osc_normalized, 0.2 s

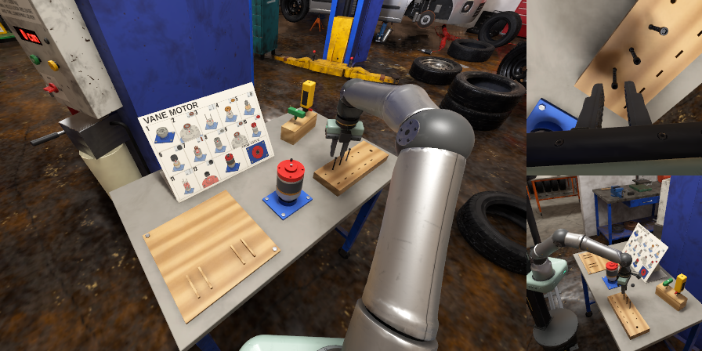R 673 -84 104, 0 0 -100, -9 -100 0, 23. Base. Head 2 45. Camera 13 153 645, 70 3 -71, 4 -100 0

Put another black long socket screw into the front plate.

[0.001, -0.008, -0.061, 0.000, 0.001, -0.014, 0.58, 0.000, 0.000, 0.000, 0.000, 0.000]
